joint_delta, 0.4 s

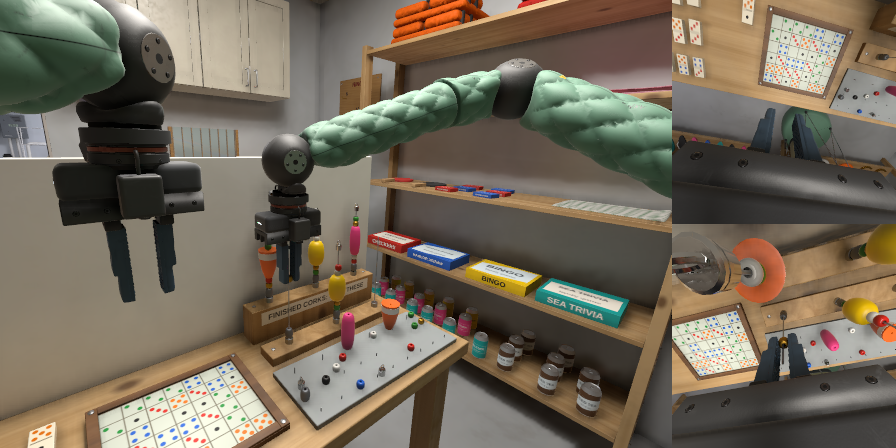R joints 117 9 -113 96 116 -71 75, 702 175 162, 0 0 -100, 5 -100 0, 12. L joints -45 105 62 125 108 -96 52, 568 410 257, 0 0 -100, 5 -100 0, 24. Torso joints 539. Camera 215 438 401, 77 -58 -25, -60 -80 3

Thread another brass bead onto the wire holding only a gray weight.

R500500500500500500500510
